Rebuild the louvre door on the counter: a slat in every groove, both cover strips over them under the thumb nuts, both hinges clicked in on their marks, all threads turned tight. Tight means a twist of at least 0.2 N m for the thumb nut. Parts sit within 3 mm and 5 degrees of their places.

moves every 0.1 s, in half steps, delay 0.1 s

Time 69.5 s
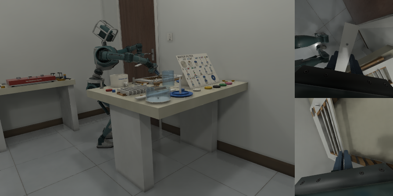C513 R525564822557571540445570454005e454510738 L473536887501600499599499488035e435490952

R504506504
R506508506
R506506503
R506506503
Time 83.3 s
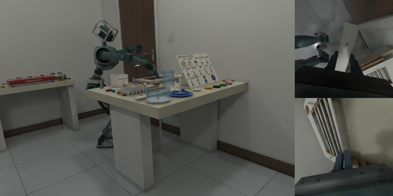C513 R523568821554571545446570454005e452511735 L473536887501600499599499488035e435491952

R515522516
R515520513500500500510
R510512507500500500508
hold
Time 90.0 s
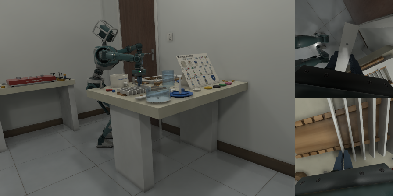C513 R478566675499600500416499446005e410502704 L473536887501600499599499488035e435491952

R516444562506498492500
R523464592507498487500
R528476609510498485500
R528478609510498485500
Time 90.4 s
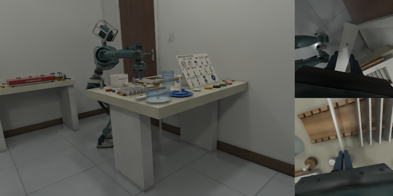C513 R481556690506600503416507445005e405501702 L473536887500600499599499488035e435491952

R530482611510496485500
R528488612510496485500
R528492612512498483500
R530494613512498483500
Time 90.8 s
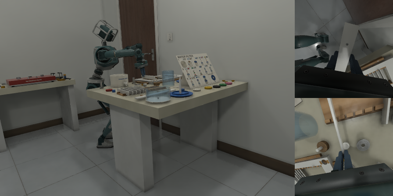C513 R487553713517598510419520445005e403501702 L473536887501600499599499488035e435491952

R530496613512498483500
R528498612510496485500e523492506 Le500502500
R528500612510496485500
R528498612510498485500
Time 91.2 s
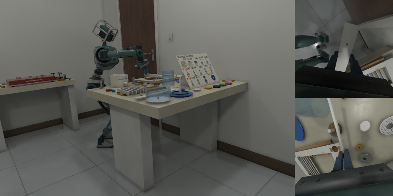C513 R494552737528594518423533445005e406500703 L473536887501600499599499488035e435491952

R528500612510498485500
R528496612512498483500
R527498611512496483500
R527500611510496485500e552494522
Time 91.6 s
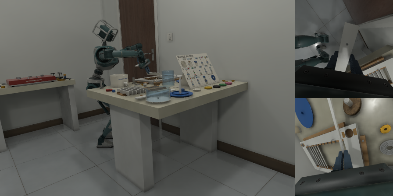C513 R500552760539589525429546447005e414500705 L473536887501600499599499488035e435491952

R528502612510498485500
R528502612510498485500
R527508611511498486500
R527512611511498486500
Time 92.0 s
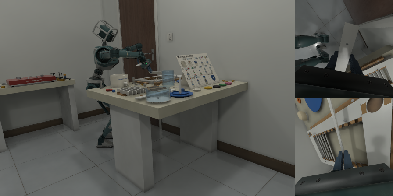C513 R506553783548582532435557449005e427499711 L473536887501600499599499488035e435491952

R527516611510498485500
R527520605510498485500e560518550
R524530588509498486500e552522547
R520538567507498490500
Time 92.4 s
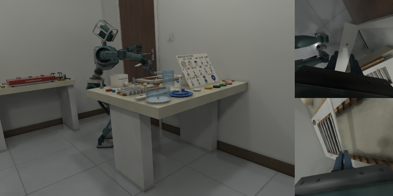C513 R511557806555574539443567453005e440503721 L473536887501600499599499488035e435491952

R515538538
R511530517
R506518506
R501508501
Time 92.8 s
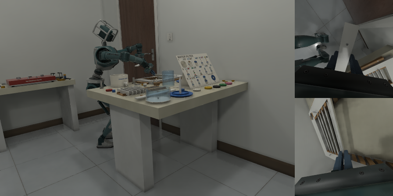C513 R514564813557571541445570454005e446508727 L473536887501600499599499488035e435491952

R501502499
hold
hold
R500500500
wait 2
R501502501
R503504503500500497500
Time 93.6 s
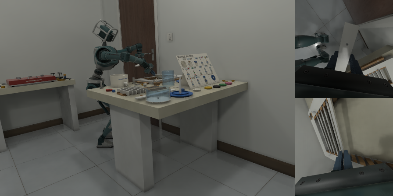C513 R514564814557571541445570454005e447508728 L473536887501600499599499488035e435491952

R504506504
R504506504
R506504503
R504506504
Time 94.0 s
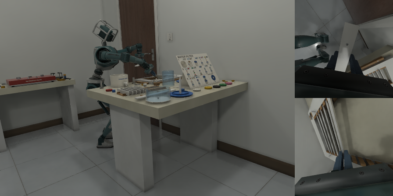C513 R515565814558571541446571454005e447509728 L473536887501600499599499488035e435491952

R503506506
R504506507
R504506507500498500500
R504506504501498501500
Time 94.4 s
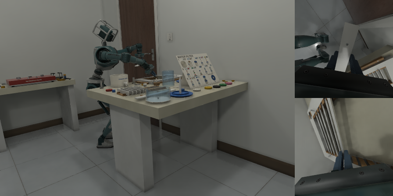C513 R516566815558571541446571454005e448510730 L473536887501600499599499488035e435491952

R503506503501498501500
R503504503503496503500
R503504503503496503500
R503502500503496503500
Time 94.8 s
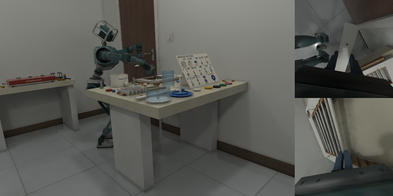C513 R517568816556571543446570454005e449510730 L473536887501600499599499488035e435491952

R503502500
hold
hold
hold
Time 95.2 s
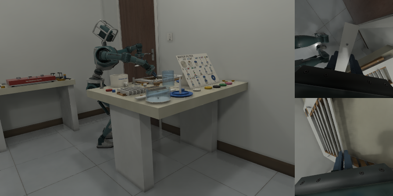C513 R517568816554571544446570454005e449510730 L473536887501600499599499488035e435491952

R506506506
R513514510501500501500
R517520514
R515520513500500500510
R508514509500500500508
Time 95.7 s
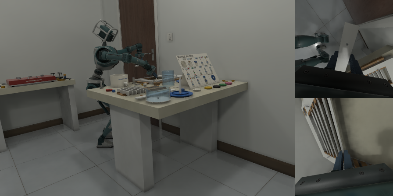C513 R519571818554571545445570454005e450511733 L473536887501600499599499488035e435491952

hold
hold
hold
hold
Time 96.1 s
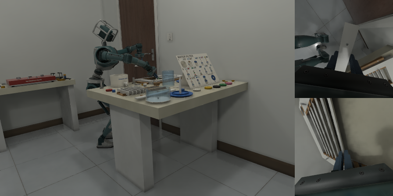C513 R521573819554571545445570454005e451512734 L473536887501600499599499488035e435491952

hold
hold
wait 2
R494490494
R485478487
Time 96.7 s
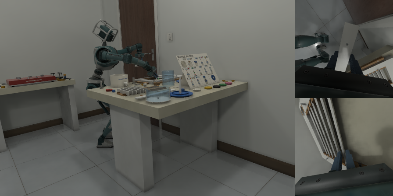C513 R520572819554571545445570454013e451512734 L473536887501600499599499488035e435491952

R478454480
R476434479
R482414484e482452473
R489408491499500501513e490448484
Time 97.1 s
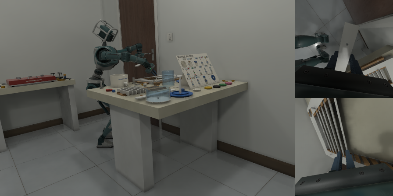C513 R516562815554571545445570455013e448508729 L473536887501600499599499488035e435491952

R496414496e493454493
R499430499e494462494
R500450500e496478496
R500466500e497486497
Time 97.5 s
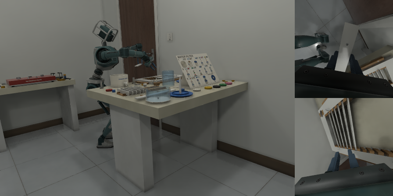C513 R515545814554572544445570454026e446499727 L473536887500600499599499488035e435491952

R500486500
R501494501
hold
hold
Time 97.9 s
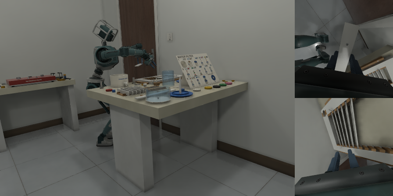C513 R515542814554572544445570454026e446497727 L473536887501600499599499488035e435491952

R500500500 B499499499
B496495494
B491488485
B485480474
B479474465
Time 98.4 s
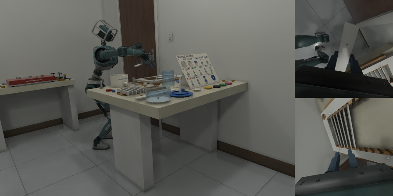C513 R512542807555572543444570456026e442497723 L473536881500600499599499486035e435491948

B476471460
B475470459
B477472463
B482477470
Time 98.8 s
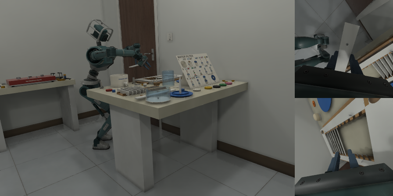C513 R498542779560572536439570463026e420497705 L467536857500600499597499474035e438491929

B488485479
B494493490
hold
hold
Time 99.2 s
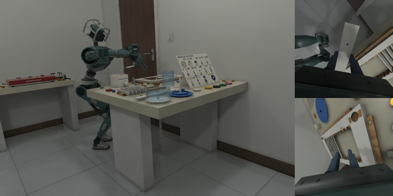C513 R491542767561572533437570466026e406497695 L464536847500600499595499469035e439491918

hold
hold
hold
R497502486499500501500
R493506470497500506500
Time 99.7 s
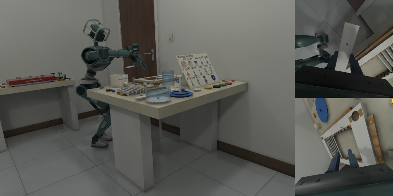C513 R491542768561572533437570466026e406497695 L464536847500600499595499470035e438491918

R488510442493498513500
R485512419490498518500
R481514404488498520500
R480516397488498520500
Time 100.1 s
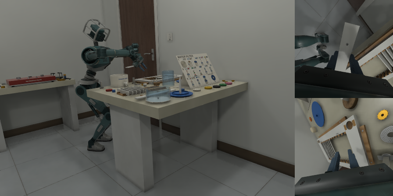C513 R488544754554579530431561461026e400496690 L464536847500600499595499470035e438491918

R480518394487498521500
R480518394487498521500
R479516392487498521500e479492490
R479516392487498521500
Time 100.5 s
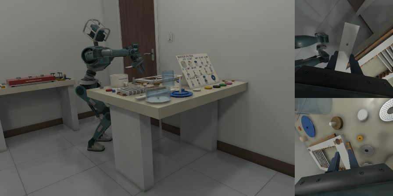C513 R485547735542587524424549456026e395497688 L464536847500600499595499470035e438491918

R477516394486498522500
R477516394486498522500
R479516392487498521500
R479516392487498521500
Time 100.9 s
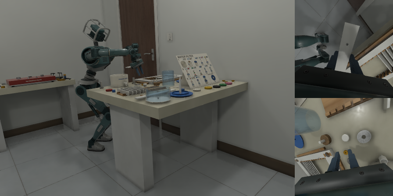C513 R480550713528595516419532451026e392496686 L464536847500600499595499470035e438491918

R477516394487498521500
R479514395486498522500
R480516394486498522500e524496513
R480520397487498521500e527496516
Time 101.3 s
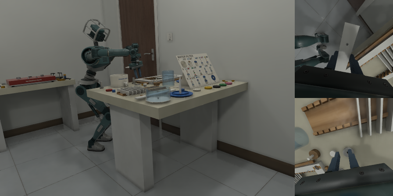C513 R475553690512599508416514448026e393497687 L464536847500600499595499470035e438491918

R483526416490500515500
R488534442491500511500
R495534469
R499528487497500503500
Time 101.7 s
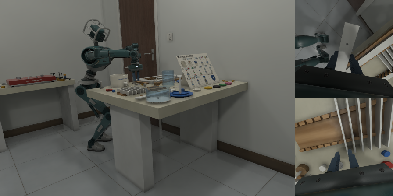C513 R471559673500600501416500446026e399497690 L464536847500600499595499470035e438491918

R499516496
R500508500
hold
hold
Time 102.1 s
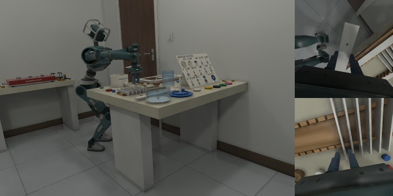C513 R471563671498600500416498446026e400499690 L464536847500600499595499470035e438491918

hold
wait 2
R501510499500500500495
R500520497
R499530499
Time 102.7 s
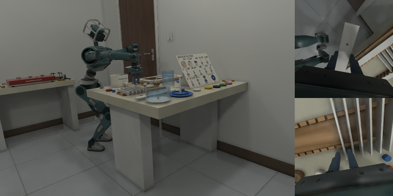C513 R471564671499600499416499446021e400499691 L464536847500600499595499470035e438491918

R497532500
R500528500
R500520500
hold
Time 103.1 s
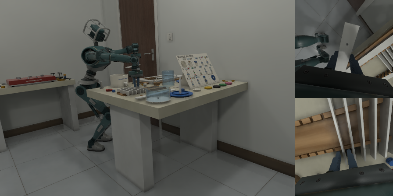C513 R471570670499600499416498446021e400502691 L464536847500600499595499470035e438491918

R500504500
hold
R500500500499498499479
hold
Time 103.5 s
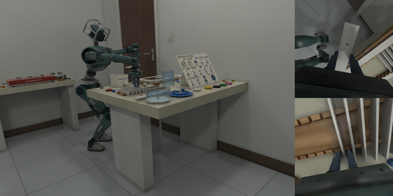C513 R471571670499600499416499446021e401502691 L464536847500600499595499470035e438491918

R500500500500500500500
hold
hold
hold
hold
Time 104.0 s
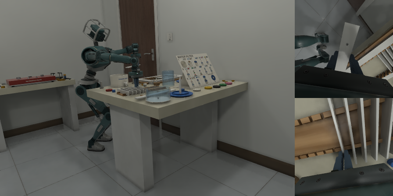C513 R471571671499600499416499446005e400502691 L464536847500600499595499470035e438491918

R500500500
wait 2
R500486500
R500468503
R503446514501500499500
R507436530504500496500
R516444562506498492500
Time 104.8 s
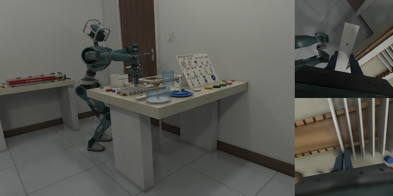C513 R471565672499600500416499446005e399500690 L464536847500600499595499470035e438491918

R524462591507498487500
R530474608509498486500
R530478611510498485500e500488500
R530484611512498483500
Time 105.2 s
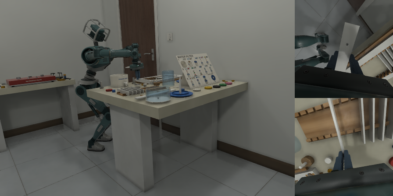C513 R476556688507600504417508445005e397497689 L464536847500600499595499470035e438491918

R528488612512498483500
R528492612510496485500
R530494613510496485500
R530496613510498485500
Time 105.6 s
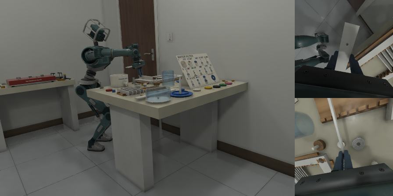C513 R482553712519598511420522445005e398496690 L464536847500600499595499470035e438491918

R530498611510498485500e525496517
R530498611512496483500
R530498611512496483500
R528498612510498485500
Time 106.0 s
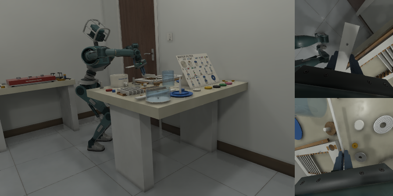C513 R488552735529594519424535445005e404496694 L464536847500600499595499470035e438491918

R528498612510498485500
R528498612510498485500
R528500612510498485500
R530500611510498485500e545504546
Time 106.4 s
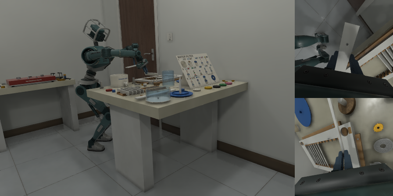C513 R494552759539588526429547447005e413497700 L464536847500600499595499470035e438491918

R530502611512496483500e543502550
R528508609512496483500e543512553
R527512611510498485500e543516558
R528514609510498485500
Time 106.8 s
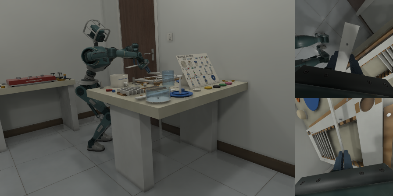C513 R501553782548581534437559449005e422499711 L464536847500600499595500470035e438491918

R527524605510498485500
R526532587509498489500
R522536565506500492500
R515536538503500494500
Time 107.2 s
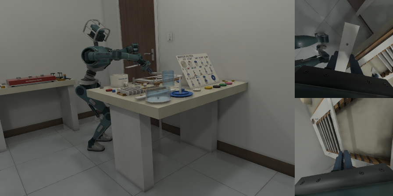C513 R506558804555573540443568453005e430504724 L464536847500600499595499470035e438491918

R510532518
R506518506
R503508500
hold
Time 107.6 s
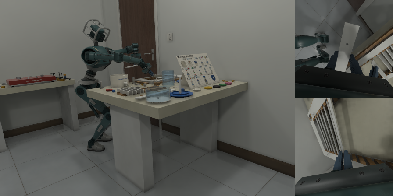C513 R509564809557571541445570454005e432508729 L464536847500600499595499470035e438491918

hold
R500500500
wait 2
R501502499
R504506501500500497500
R506508503
R506508503
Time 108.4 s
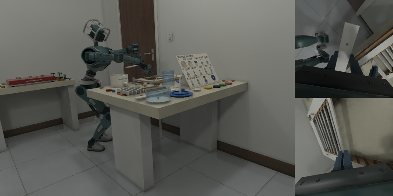C513 R509565809557571541446570454005e432509730 L464536847500600499595499470035e438491918

R506506503
R504506504
R503506506
R504508507
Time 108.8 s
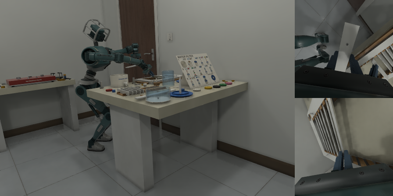C513 R510566810558571541446571454005e432510731 L464536847500600499595499470035e438491918

R504508507
R503506506501498501500
R503504503
R504504501503496503500
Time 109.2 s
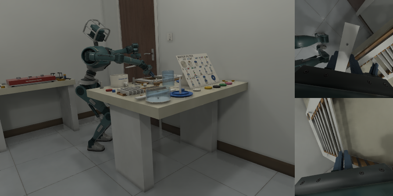C513 R511567811557571541446571454005e433511733 L464536847500600499595499470035e438491918

R504504501503496503500
R503502500503496503500
hold
hold
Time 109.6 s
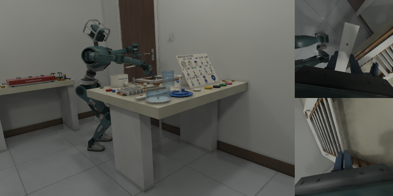C513 R512568812555571544446570454005e433512733 L464536847500600499595499470035e438491918

hold
R508510506
R515518510501500501500
R517522514
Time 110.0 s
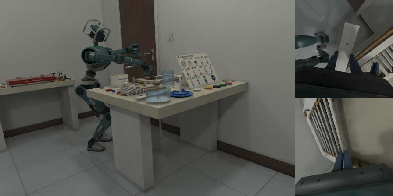C513 R513570813554571545446570454005e433513735 L464536847500600499595499470035e438491918

R515520513500500500510
R510512507500500500508
hold
R500500500
